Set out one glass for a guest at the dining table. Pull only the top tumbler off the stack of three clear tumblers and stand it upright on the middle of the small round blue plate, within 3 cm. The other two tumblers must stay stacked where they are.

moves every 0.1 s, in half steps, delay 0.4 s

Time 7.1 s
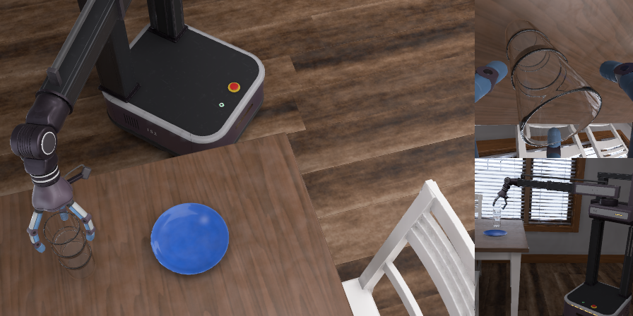C559 R402841404511591459522458412107t500438647i553530647m447530647e402785454

Rt500505500i497498500m503498500
hold
Rt500504500i497498500m503498500
Rt500502500i496498500m504498500
hold
Rt500502500i496498500m504498500
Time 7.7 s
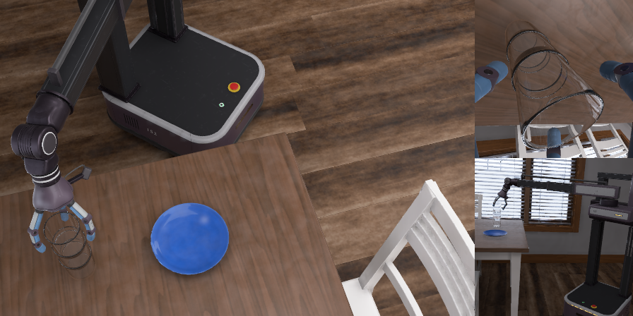C559 R402841404511591459522458412104t500441647i552530647m448530647e402785454

Rt500502500i496498500m504498500
Rt500503500i496498500m504498500
Rt500503500i496498500m504498500
Rt500503500i496498500m504498500
Rt500503500i496498500m504498500
Rt500503500i496498500m504498500
Rt500504500i496498500m504498500
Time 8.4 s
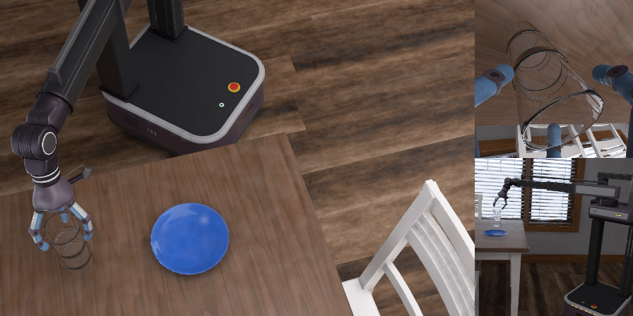C559 R402841404511591459522458412087t500447647i544525647m456525647e402785454

Rt500505500i496497500m500500499
Rt500505500i496497500m499500500
Rt500505500i495497500
Rt500502499i497498499m504498499
Rt500516497i480489494m522487495
